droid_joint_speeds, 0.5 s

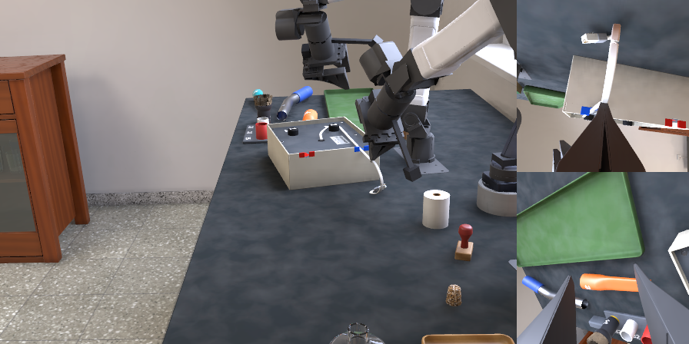R joints -25 -5 105 83 123 -7, 194 -471 173, -26 -47 -84, 22 82 -53, 60. L joints 65 10 114 9 78 -13, 224 -119 78, 11 -73 -67, 99 12 3, 0. Camera 537 1012 478, -7 -94 -34, -99 9 -5

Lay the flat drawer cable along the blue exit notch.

[0.00, 0.00, 0.00, 0.00, 0.00, 0.00, 0.21, 0.00, 0.00, 0.04, -0.06, 0.00, 0.00, 1.00]
